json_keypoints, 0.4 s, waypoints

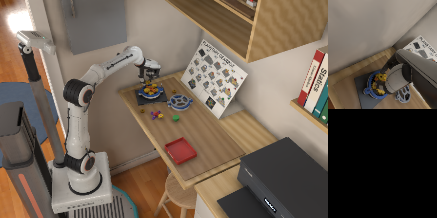R 479 465 108, 0 -1 -100, 77 63 0, 15, tips 22 41 176, 22 90 178, 9 64 89, -15 61 80, -31 60 72. Base. Camera 215 -1037 1245, 18 73 -67, 97 -23 1
{"arm": {"points": [478.3, 466.0, 227.8, 465.4, 454.3, 107.8, 492.2, 476.3, 107.8], "thumb": [21.6, 40.8, 176.4], "index": [21.6, 90.1, 177.8], "middle": [9.2, 63.6, 88.6], "ring": [-14.6, 61.3, 79.5], "little": [-31.1, 59.6, 72.4]}, "base": [0.0, 0.0, 0.000]}

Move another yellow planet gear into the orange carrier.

{"arm": {"points": [477.7, 465.6, 225.7, 470.6, 459.8, 105.6, 486.2, 472.4, 105.8], "thumb": [22.2, 47.1, 174.6], "index": [22.4, 83.5, 176.3], "middle": [9.1, 63.6, 88.6], "ring": [-15.0, 61.8, 79.1], "little": [-30.1, 58.7, 72.4]}, "base": [0.0, 0.1, 0.000]}
